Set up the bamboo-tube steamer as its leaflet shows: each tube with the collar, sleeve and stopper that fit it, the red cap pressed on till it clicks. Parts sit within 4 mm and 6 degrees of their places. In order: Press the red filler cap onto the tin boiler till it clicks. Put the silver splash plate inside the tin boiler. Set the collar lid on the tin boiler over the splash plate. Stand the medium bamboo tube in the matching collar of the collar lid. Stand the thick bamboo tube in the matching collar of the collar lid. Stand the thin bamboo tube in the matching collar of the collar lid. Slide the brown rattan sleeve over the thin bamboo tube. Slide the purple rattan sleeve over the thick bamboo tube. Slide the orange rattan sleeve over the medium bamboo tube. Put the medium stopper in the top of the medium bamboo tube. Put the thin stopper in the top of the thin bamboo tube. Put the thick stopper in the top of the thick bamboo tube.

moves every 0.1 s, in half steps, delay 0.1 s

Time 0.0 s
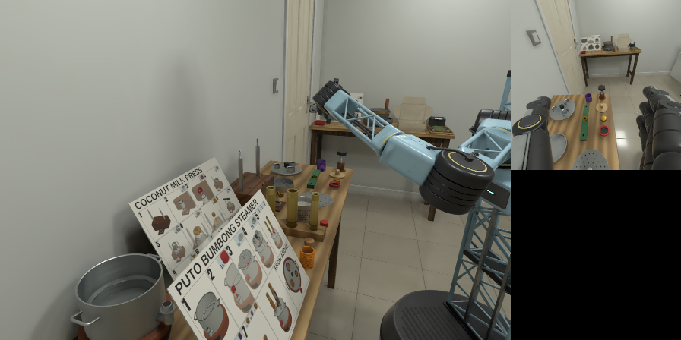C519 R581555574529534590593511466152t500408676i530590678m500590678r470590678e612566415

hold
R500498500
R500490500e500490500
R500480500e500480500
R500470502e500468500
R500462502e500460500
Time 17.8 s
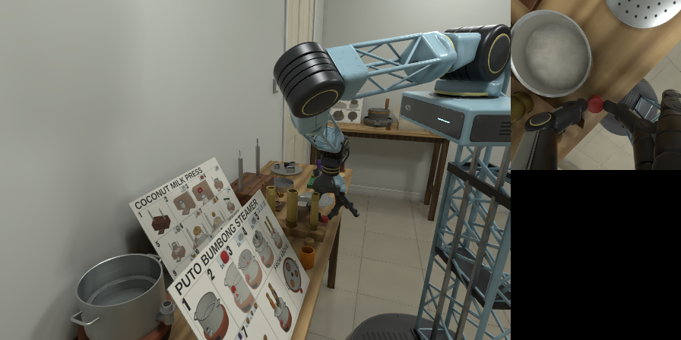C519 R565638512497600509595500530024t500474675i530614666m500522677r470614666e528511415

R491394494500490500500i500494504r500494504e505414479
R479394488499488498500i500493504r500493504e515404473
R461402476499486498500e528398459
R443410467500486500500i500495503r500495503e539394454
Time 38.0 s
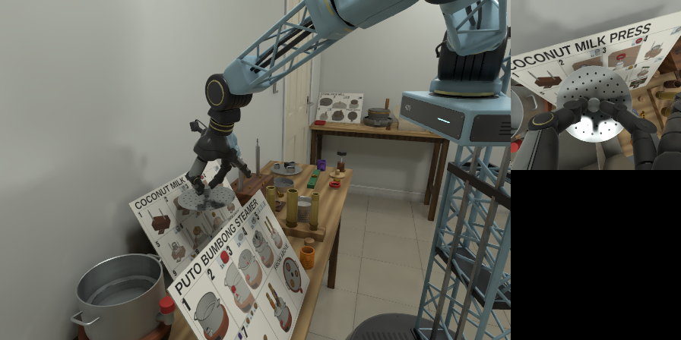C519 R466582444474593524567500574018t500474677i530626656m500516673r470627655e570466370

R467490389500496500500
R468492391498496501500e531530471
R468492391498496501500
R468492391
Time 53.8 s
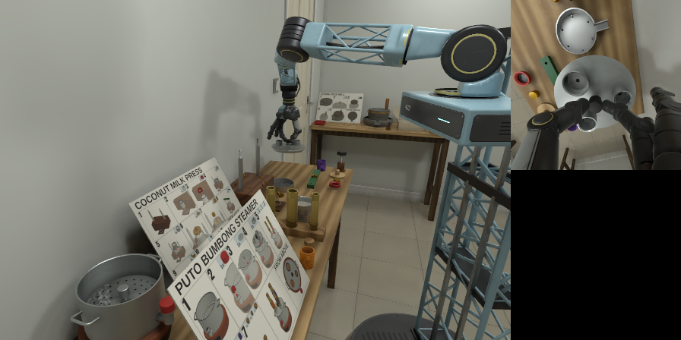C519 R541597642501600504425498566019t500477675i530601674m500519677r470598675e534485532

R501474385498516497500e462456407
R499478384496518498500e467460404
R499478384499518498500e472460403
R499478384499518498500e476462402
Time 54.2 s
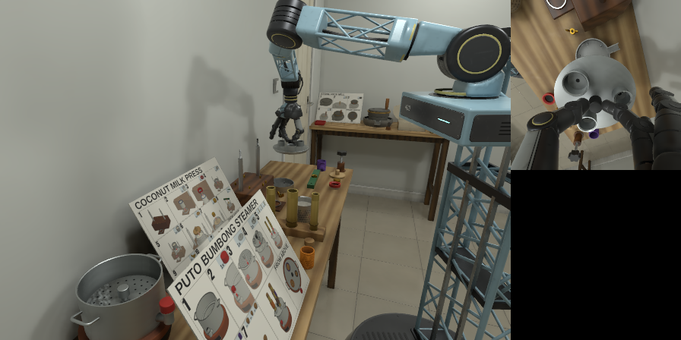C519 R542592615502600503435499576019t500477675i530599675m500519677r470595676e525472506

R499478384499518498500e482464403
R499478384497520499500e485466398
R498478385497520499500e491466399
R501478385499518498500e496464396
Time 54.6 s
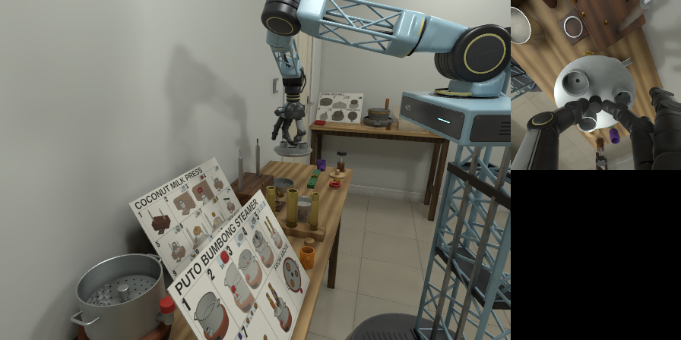C519 R542588594502600503444499583019t500477675i530599675m500519677r470595676e522466491

R501480385499518498500e500466395
R499480384499518498500e506466396
R498478385497518499500e511466397
R499478386497518499500e516470397
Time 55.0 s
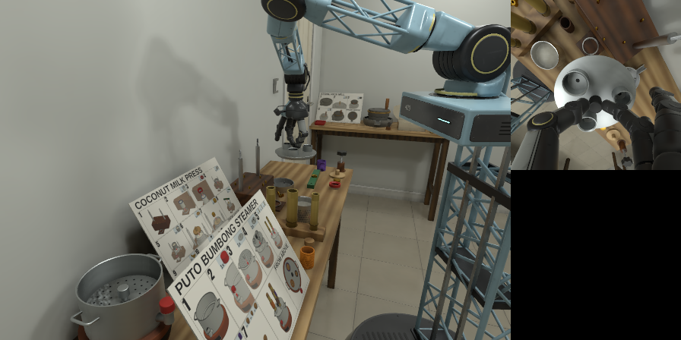C519 R542583567502600503457499590019t500477675i530599675m500519677r470595676e523457463

R501478385499518498500e522470392
R499478386499518498500e528468393
R495478384499518498500e536468390
R492478386497518499500e540472392
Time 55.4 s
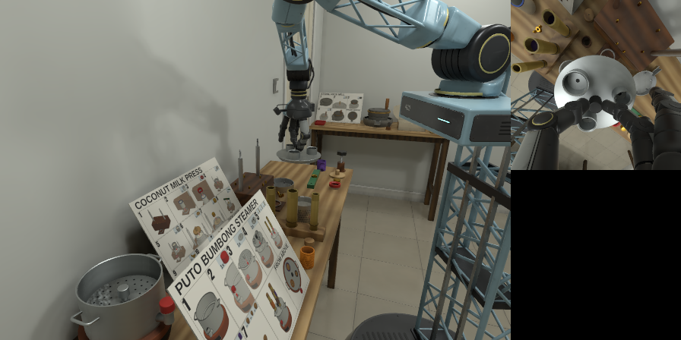C519 R542579546502600502468499595019t500477675i530599675m500519677r470595676e527452446

R487478387497520499500e547474392
R483478388499520498500e552476393
R478478388499518498500e558478394
R474478389497518499500e561480399
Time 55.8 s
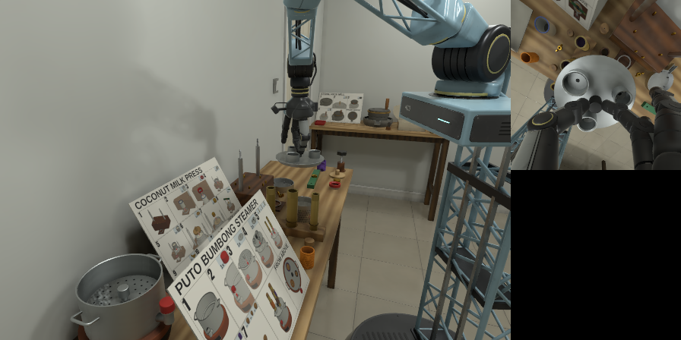C519 R539574519503600501484499599019t500477675i530599675m500519677r470595676e540445417

R468478391498518501500e568484404
R465478393498518501500e570486408
R460476394500520500500e572490414
R454478395499520498500e567494422
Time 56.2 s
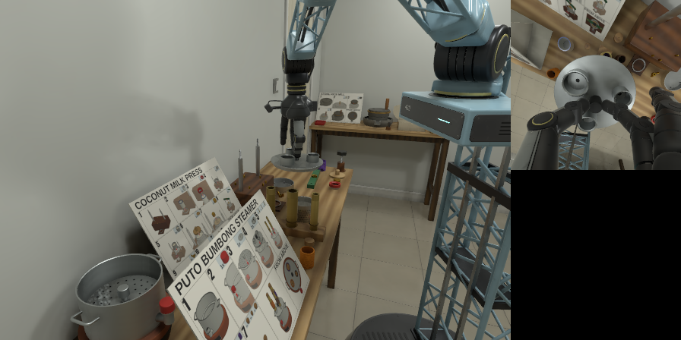C519 R533570499503600501496499600019t500477675i530599675m500519677r470595676e551443401

R448478397497518499500e564500431
R445478400498518501500e562502438
R441478405498518501500e554506445
R438478407498518501500e546508454
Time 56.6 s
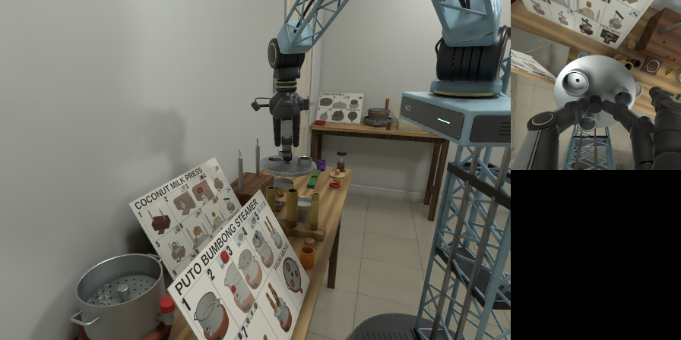C519 R523566478504600500510499600019t500477675i530599675m500519677r470595676e565443385

R434480409498518501500e539512461
R430478410498518501500e532512468
R428478411498518501500e525516473
R427478412498518501500e520516476
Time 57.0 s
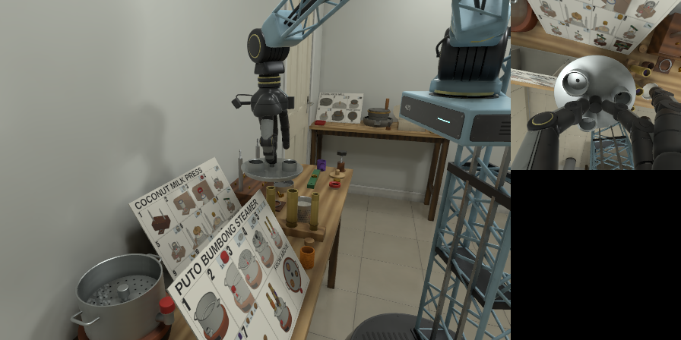C519 R510562458504600500523499597019t500477675i530599675m500519677r470595676e574446376

R430478413498518501500e515516483
R430478413498518501500e511516485
R430478413498518501500e505520487
R428478411498518501500e500520490
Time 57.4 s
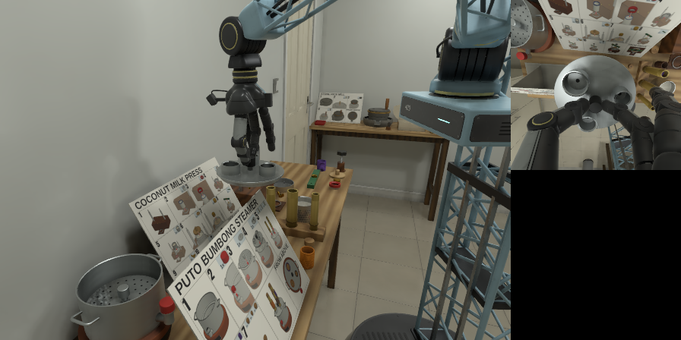C519 R495557440504600500536499593019t500477675i530599675m500519677r470595676e577450371

R428478411498518501500e495520493
R430478413498518501500e491520497
R430480413497518502500e487520499
R428480414497518502500e482522503
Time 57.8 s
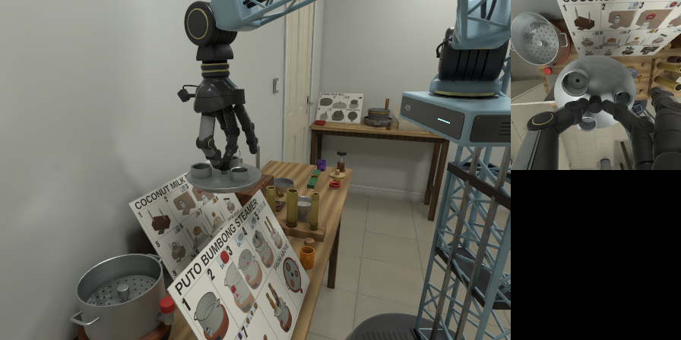C519 R480553421504600500548499587019t500477675i530599675m500519677r470595676e577455369

R428478414498518501500e477524506
R428478414498518501500e472524509
R428480411497516502500e468524513
R428482411497516502500e463528516
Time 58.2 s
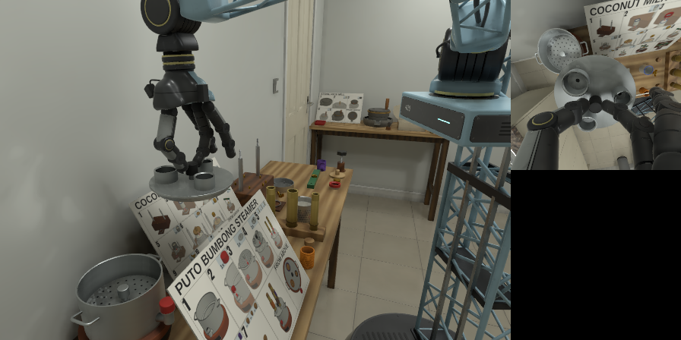C519 R463548400504600499561499579019t500477675i530599675m500519677r470595676e570462371

R428488414498518501500
R428498414498520501500
R429516415497522502500
R432536420497524502500e448556534
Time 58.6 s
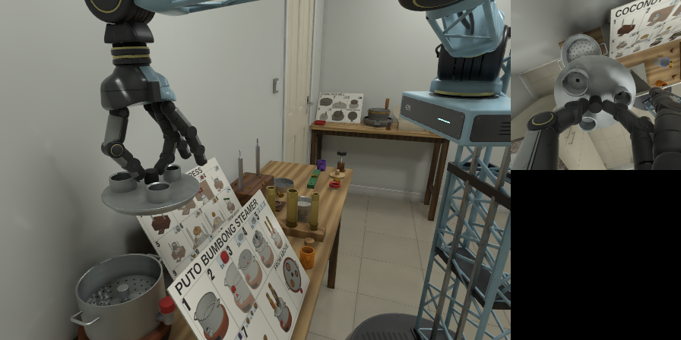C519 R450546383504600499570498571019t500477675i530599675m500519677r470595676e563467375

R448566439497526502500e452568526
R463592460497526502500e467566518
R479608480495524503500e482564505
R492612496497522502500
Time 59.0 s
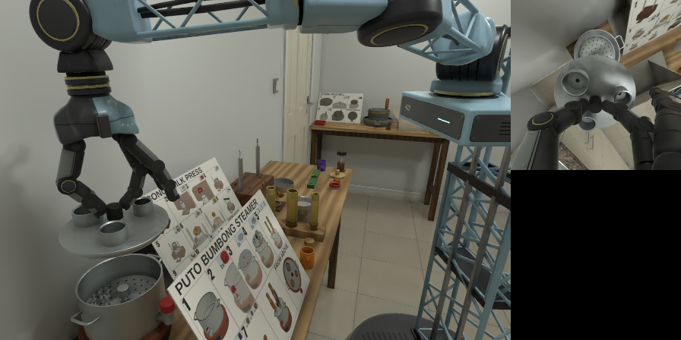C519 R439559370503600499582498557019t500477675i530599675m500519677r470595676e552481381

R499608503497518502500
R499598506498516504500
R501578504499510503500e498544497
R499554503500506500500e499534498
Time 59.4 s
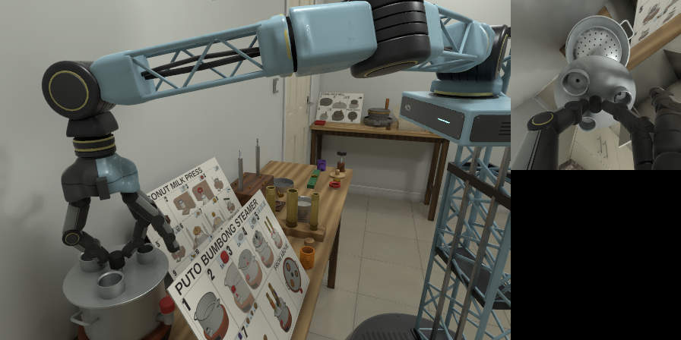C519 R438582369502600497589499545019t500477675i530599675m500519677r470595676e551492381

R501526502
R499506503
hold
hold
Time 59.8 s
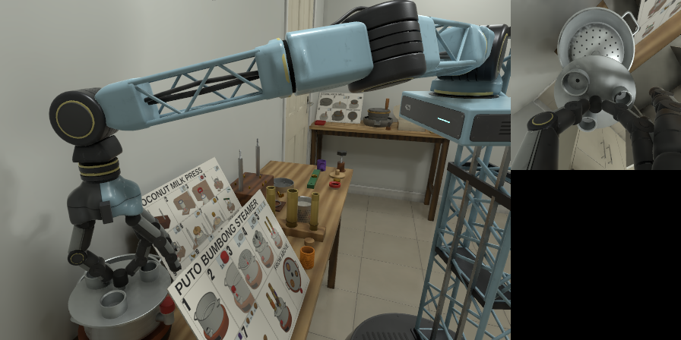C519 R439589369502600497590499543019t500477675i530599675m500519677r470595676e550497381

R491498518
R482500537
R473500555
R469502558499500498500
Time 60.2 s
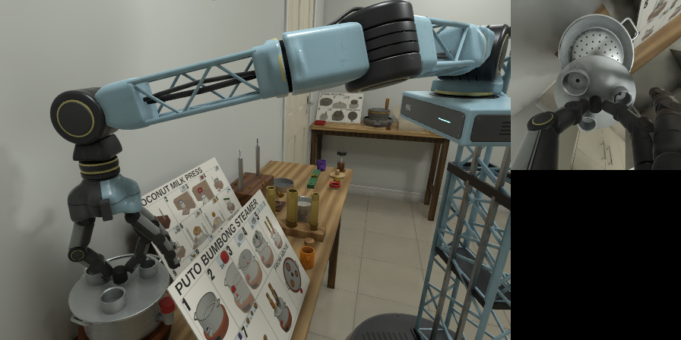C519 R437589373502600497590499543019t500477675i530599675m500519677r470595676e548497383

R469502561e464510540
R471504559499500498500e469512539
R479510546
R484514530497500499500
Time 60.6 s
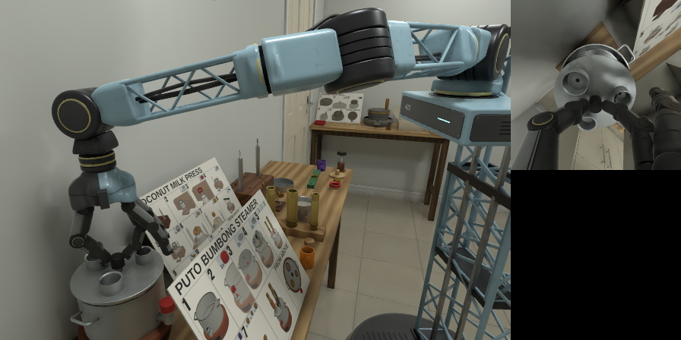C519 R429591386503600497590498543019t500477675i530599675m500519677r470595676e540499393

R493516515
R497514507
R500512500
R500512500
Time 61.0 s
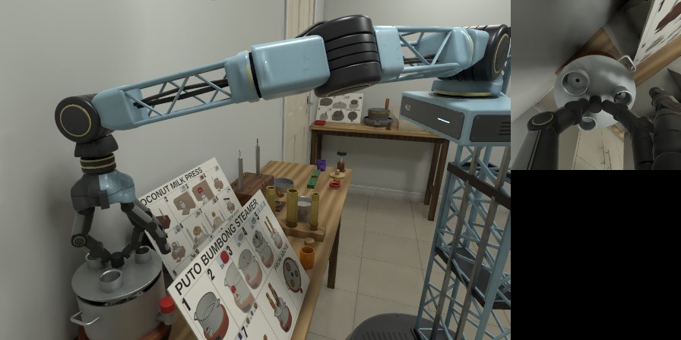C519 R428594389503600496590499543019t500477675i530599675m500519677r470595676e539501395

R501514502
R501516502
hold
R500502500
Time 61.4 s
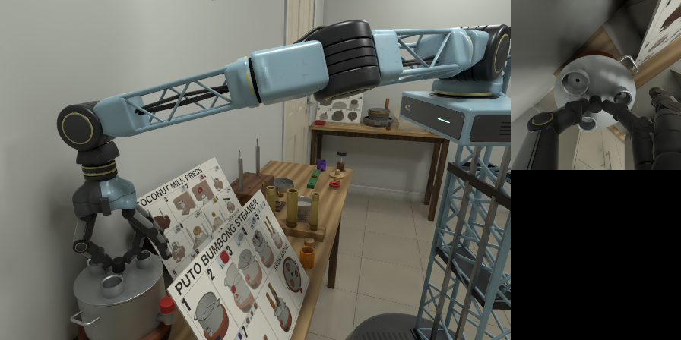C519 R428597389503600496590499543019t500477675i530599675m500519677r470595676e539502395

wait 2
R500502500t500513495i500499500m500479491
Rt500504499m500493498
Rt500499500i500501500m500500501
Ri500501500m500501500
Rt500499500
R501498502t500499500m500500499
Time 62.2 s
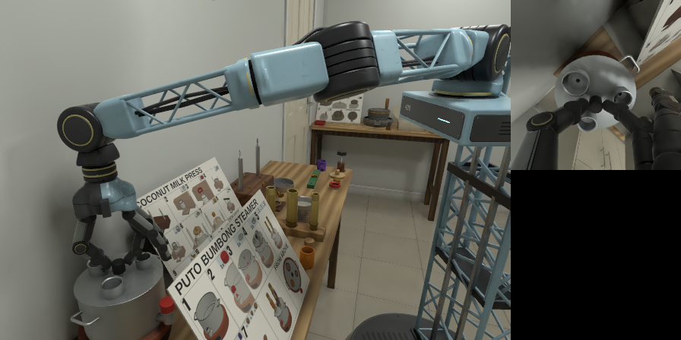C519 R428598389503600496590499543023t500476675i530600675m500521678r470595676e538503395

R501478502t500497500m500502500
R502456503501498502500t500494500i500508495m500506500r500510495
R511446512503488505500t500494500i500514491m500506500r500519489e525468466
R524454527507478510500t500497500i500519487r500520488
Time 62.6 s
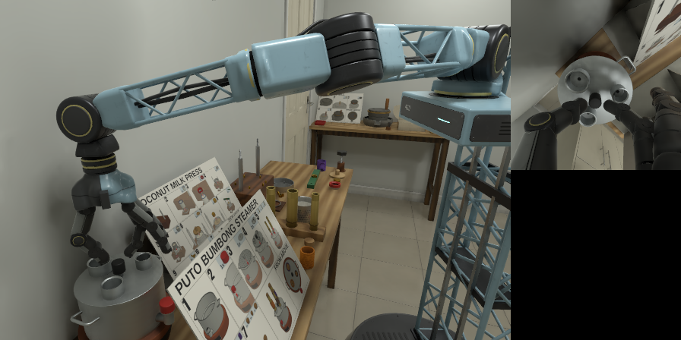C519 R429591390502600497589500546032t500471676i530606671m500526678r470603672e541498392

R537470550508476511500i500515489r500519488
R552484571508478509500i500511491r500513491
R562492586507480507500i500507494r500508494e553470446
R566496591506482505500r500504497e550470456
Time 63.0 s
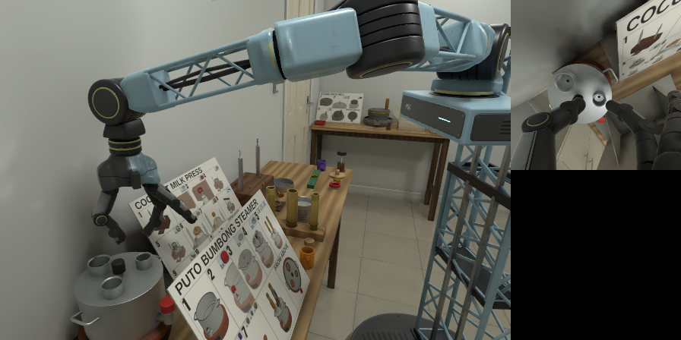C519 R437587401495600500581504559035t500470676i530621660m500528678r470622659e549492382

R569498593506484505500e543474463
R569498596506486505500i500501499e535476470
R569500596507484507500r500501499
R568502594510480508500
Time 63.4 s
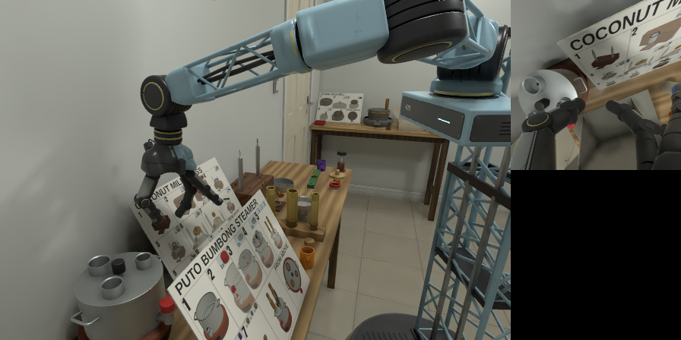C519 R452587422489599502572507569035t500470676i530624657m500528678r470623658e560484373

R569502593510478508500r500502498e525478483
R571502595507478507500e520484486
R569502596507480507500e511482495
R569502596508480509500e508484497
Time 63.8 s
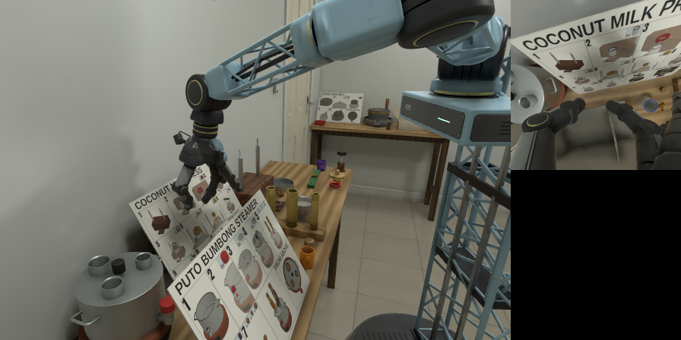C519 R465587439482598504561508579035t500470676i530624657m500528678r470623659e563480371

R569502593508478509500e503488501
R569502593508478509500e496492505
R568502594507480507500e488496511
R568502594507480507500e481502515
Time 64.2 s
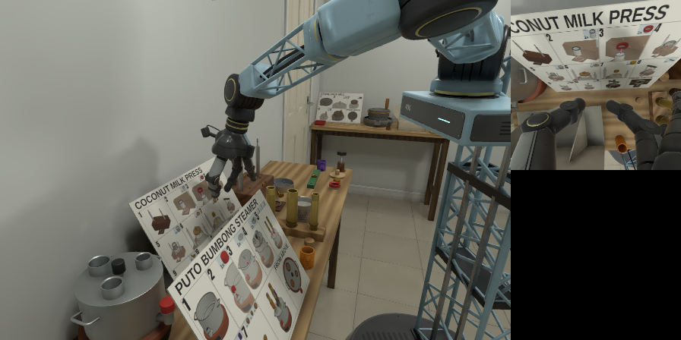C519 R481587461474596506545507589035t500470676i530624657m500528678r470623659e563476372

R568502594506478508500e474512518
R569502593506478508500e469518522
R568502594506480508500e462524526
R568504594505484507500e455528534
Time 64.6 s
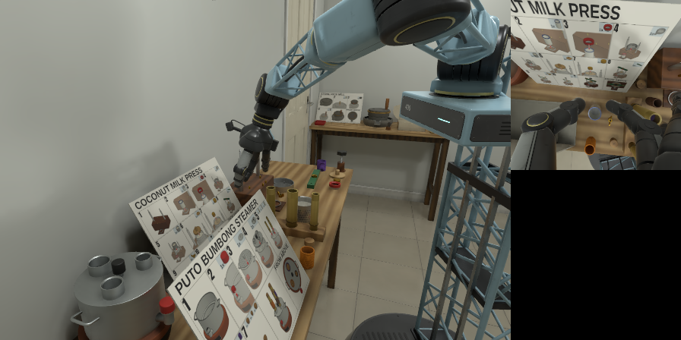C519 R494588481466594505530506595035t500470676i530624657m500528678r470623659e556480377

R568506594505484507500e445534548
R569510593505484507500e441542555
R564512589505482507500e438548562
R560518583506478508500e439562569
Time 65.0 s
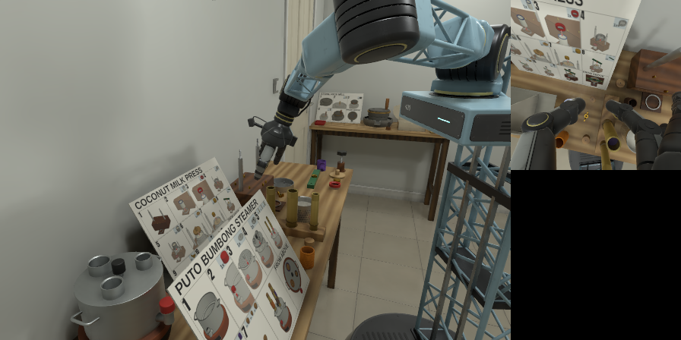C519 R507589498462592504520504598035t500470676i530624657m500528678r470623659e548486385

R545524561507476510500
R529530538507478510500
R514522517505486507500
hold
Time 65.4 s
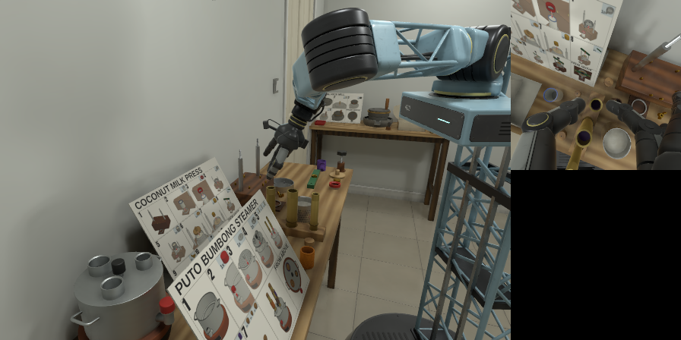C519 R515594509455589502503500600035t500470676i530624657m500528678r470623659e537500398

hold
hold
R502518499t500497500m500503500
R503538501499498498500t500493500m500507500e496528508
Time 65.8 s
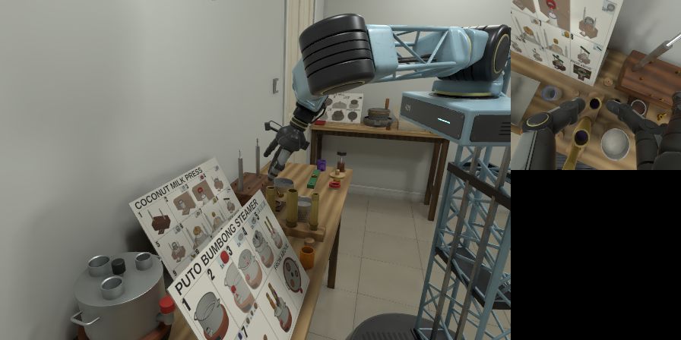C519 R515596509454589502503500600036t500469676i530624657m500528678r470623659e537500398

R503552501t500492500m500508500e497542509
R501554502e497538507
R500550500t500497500e499532506
R503542501e499528506
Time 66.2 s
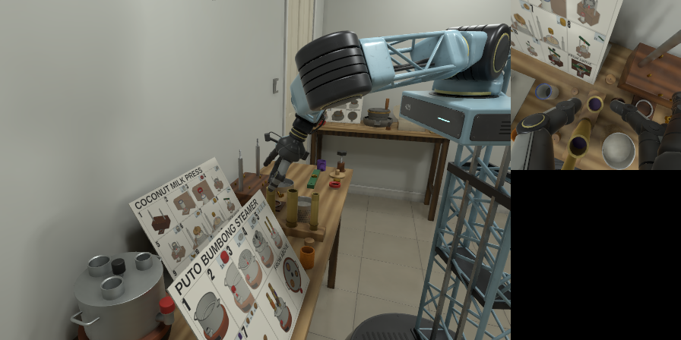C519 R515605509455589501502500600050t500462676i530624657m500536678r470623659e536507399

R500524500e501520502
Re502508499
hold
hold
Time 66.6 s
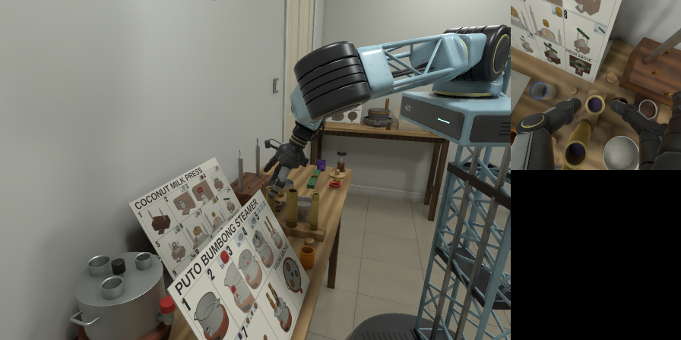C519 R515610509455589501502500600051t500462676i530624657m500536678r470623659e536511400

Rt500501500m500499500r500502498
Rt500505500m500495500
Rt500508500m500492500
Rt500511500m500489500
Rt500508500m500493500
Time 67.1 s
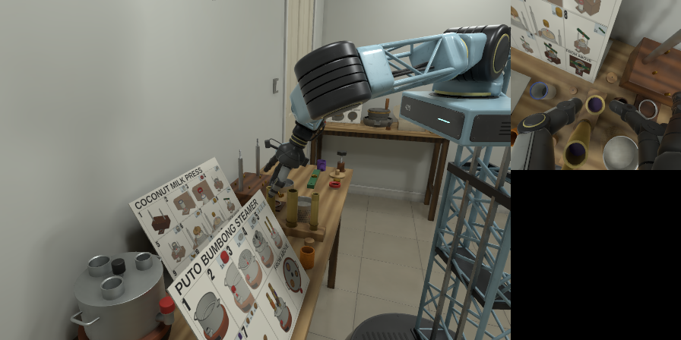C519 R515610509455589501502500600043t500466676i530624657m500532678r470622660e536511400

Rt500504499i500499501m500494499r500502498
Rt500501500i500501500m500499500r500503497
Rt500503499i500500501m500495499r500503498
Rt500509498i500494505m500487496r500499500
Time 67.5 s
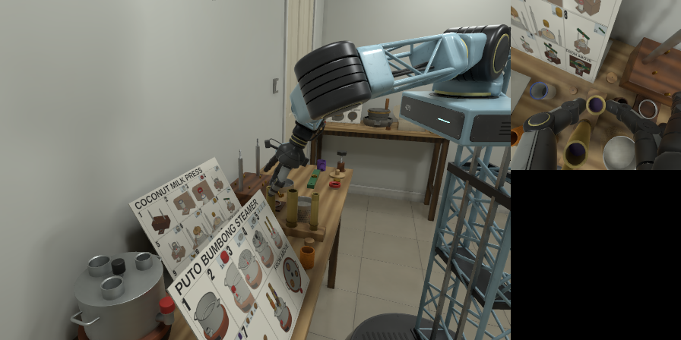C519 R515610509455589501502500600031t500472676i530625657m500526678r470621660e536511400

Rt500515495i500493506m500479492r500495504
R500496500t500515495i500491508m500478492r500492506
R500476500t500515495i500494504m500478492r500492506
R502454499i500495504r500492506
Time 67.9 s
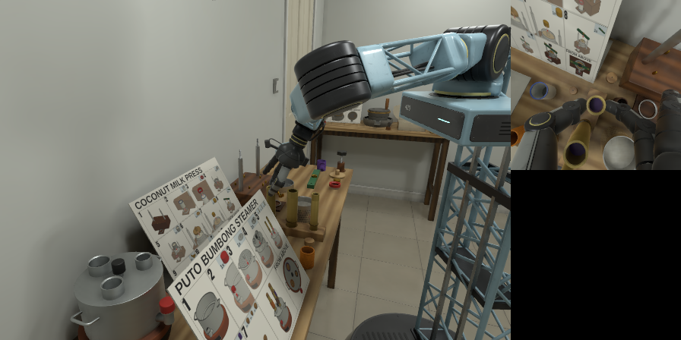C519 R515608509455589501502500600026t500474675i530613667m500524677r470615665e536509399

R497436492500496500500i500494504r500492505e505460489
R489430481500492500500i500493505r500492505e512458479
R472436453500490500500i500495503r500492505e526450457
R458446425498490501500i500498501r500492505e546442434
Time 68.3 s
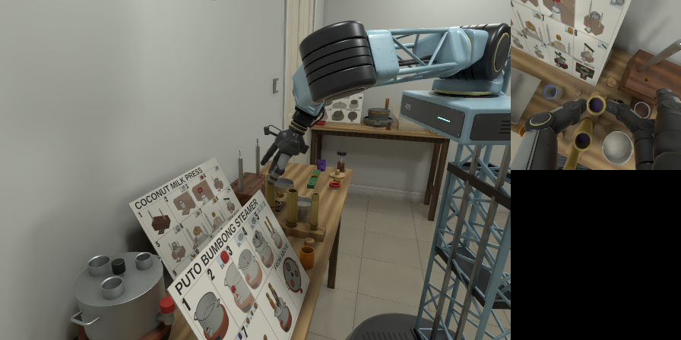C519 R513594504455589499498500600026t500474675i530607671m500524677r470606671e539500395

R449454409500492500500i500501499r500492505e563448422
R445456404500494500500e568446426
R444462405500494500500e568450433
R444462405500494500500e569454438
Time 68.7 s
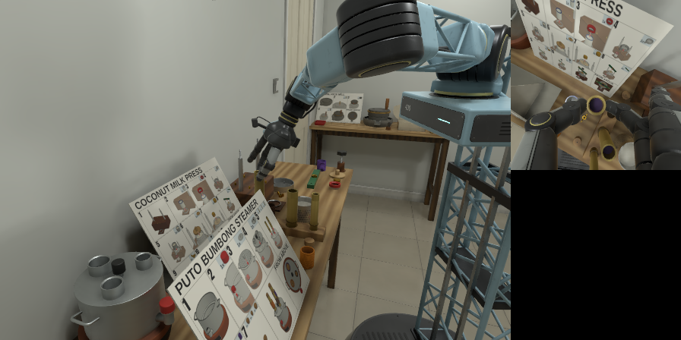C519 R503586487455589497493500600026t500474675i530602674m500524677r470598675e549491383

R444462405500494500500e566458447
R445462404498492501500r500501499e562460452
R447464406498492501500e559466459
R445462407501492502500e556468466
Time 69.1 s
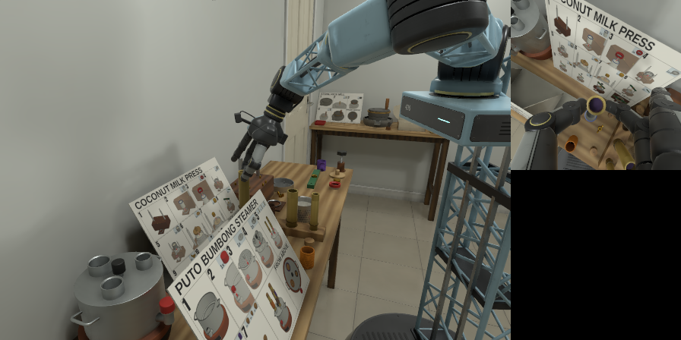C519 R492579467455589494488501599026t500474675i530603674m500524677r470598675e563482371

R445462404501490502500r500498500e555472467
R445462404500490500500e550472470
R444462405498492501500r500497501e543474478
R444462405498492501500e537474484
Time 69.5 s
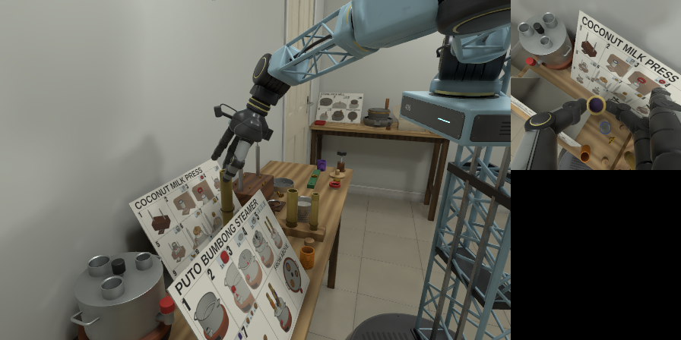C519 R479570445456589491482500598026t500474675i530603673m500524677r470596675e576475363

R447462406500492500500e534478486
R447462406500490500500e530484487
R445462407499492503500e525486490
R444464405499492503500e519492492
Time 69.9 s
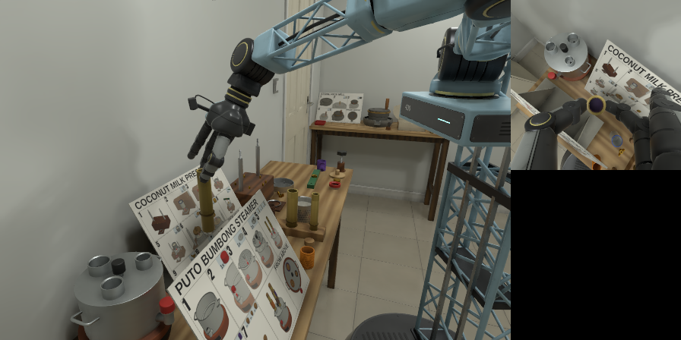C519 R469564428457589489476500597026t500474675i530603673m500524677r470595676e581472361

R445462404498492501500e515490494
R447462406498492501500e508494497
R445462407498492501500e506496498
R447464406
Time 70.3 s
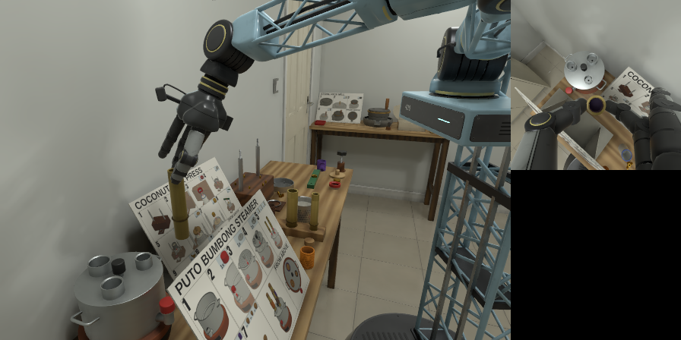C519 R457556407457589487471501596026t500474675i530603673m500524677r470595676e584470359

R445466404500494500500e498500501
R445468404498492501500e490510502
R450484413498488501500
R458500429499488503500
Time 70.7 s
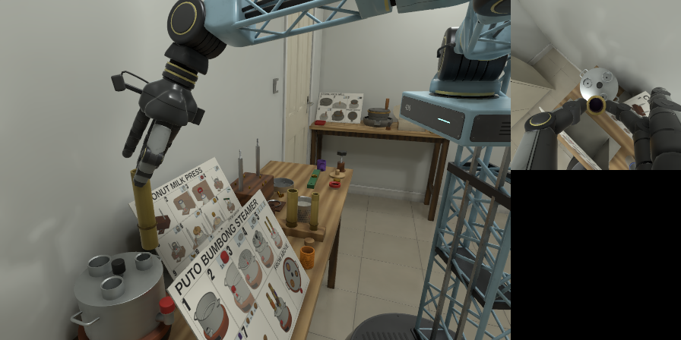C519 R445549385458590484465500594026t500474675i530603673m500524677r470595676e582471360

R474522459499492503500
R491534487498496501500e488522501
R501528502
hold
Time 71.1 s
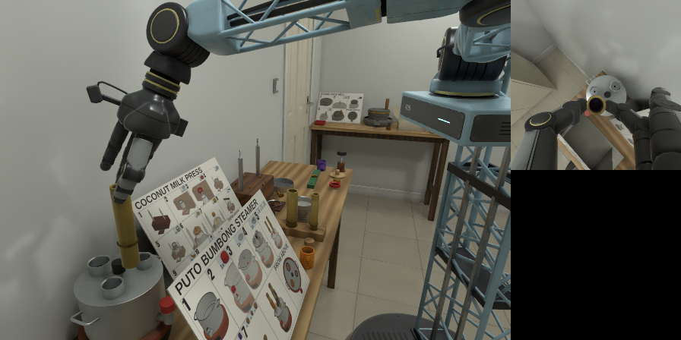C519 R441554380459589483462500592026t500474675i530603673m500524677r470595676e580474361

hold
hold
hold
hold
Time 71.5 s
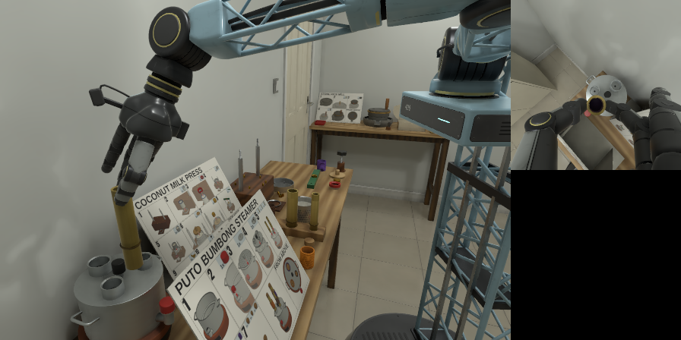C519 R442555380458589482462500592026t500474675i530603673m500524677r470595676e580475361

hold
R499498503
hold
hold
